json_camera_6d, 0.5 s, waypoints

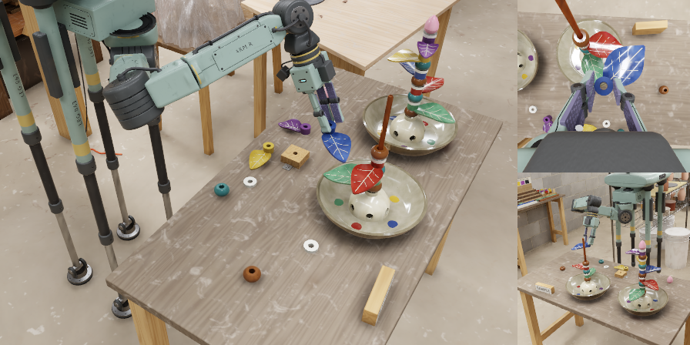R 157 -118 1208, 36 82 45, -51 57 -64, 30. Base. Camera 998, 0 -74 -67
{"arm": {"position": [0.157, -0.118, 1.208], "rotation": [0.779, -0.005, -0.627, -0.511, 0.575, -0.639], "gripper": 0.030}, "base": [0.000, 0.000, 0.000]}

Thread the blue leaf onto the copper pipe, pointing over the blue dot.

{"arm": {"position": [0.224, -0.178, 1.130], "rotation": [0.852, -0.204, -0.482, -0.254, 0.644, -0.722], "gripper": 0.022}, "base": [0.000, 0.000, 0.000]}
